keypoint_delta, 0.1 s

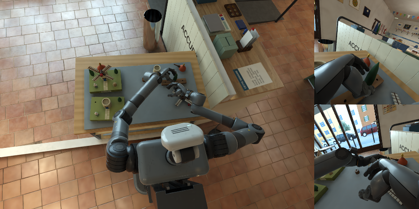R 185 1044 490, -79 62 -5, -7 0 100, 41, tips 17 18 124, 26 76 125, 6 75 125, -13 40 67. L 233 1103 635, 80 57 -18, -21 -1 -98, 45, tips 17 -17 123, 26 -78 125, 6 -78 124, -13 -40 67. Base. Camera 1184, 9 93 35, 100 -10 0

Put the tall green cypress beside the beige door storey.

R500500500499500495499500504t500500500i500499500m500499500r500501500 L505503499502500507499500492t500495500i500505500m500505500r500500500 B500500500
